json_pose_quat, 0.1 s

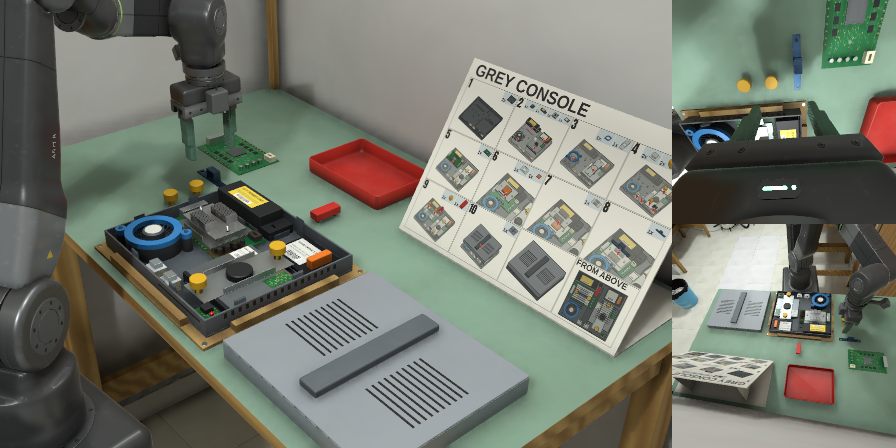R 534 170 91, 0 0 -100, 99 -13 0, 67. Base. Camera -286 -892 734, 63 58 -52, 68 -73 0
{"arm": {"position": [0.534, 0.170, 0.091], "rotation": [0.000, -0.753, -0.658, -0.001], "gripper": 0.067}, "base": [0.000, 0.000, 0.000]}

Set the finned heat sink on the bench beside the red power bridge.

{"arm": {"position": [0.500, 0.127, 0.092], "rotation": [0.000, -0.753, -0.658, 0.000]}}
